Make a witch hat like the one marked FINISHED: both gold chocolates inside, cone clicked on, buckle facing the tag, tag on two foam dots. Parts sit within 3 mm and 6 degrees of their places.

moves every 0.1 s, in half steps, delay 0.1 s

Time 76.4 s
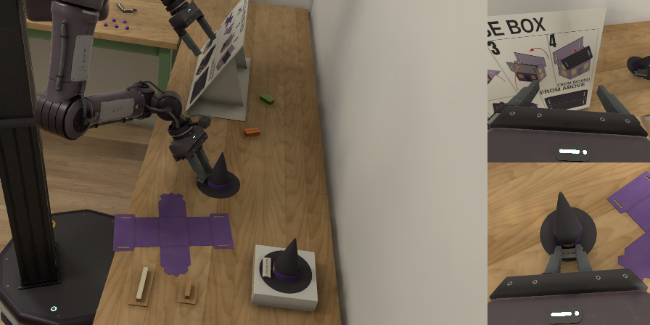C539 R509737525553582477461500408024e431664477 L500691621567571477467500405110e403609686

hold
hold
R496492499
R492482501
R494484501e532492479
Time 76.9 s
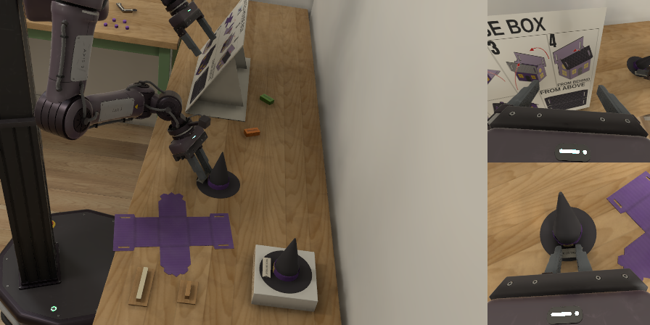C539 R509737525552582477461500408024e431664477 L500691621567571477467500405110e403609686

R497492500e566486463
Re577482461
Re576478466
Re572474470
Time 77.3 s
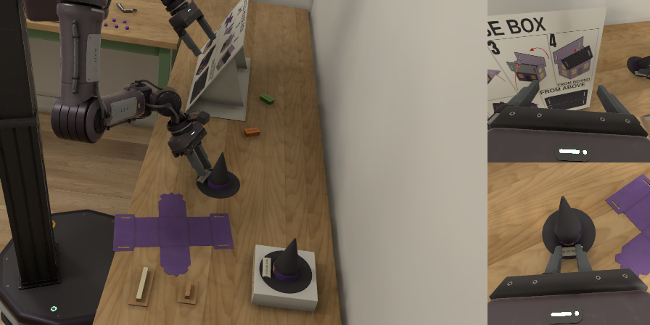C539 R508735526553582477461500408024e443661471 L500691621567571477467500405110e403609686

Re566472475
Re559472478
Re553472481
Re563464479
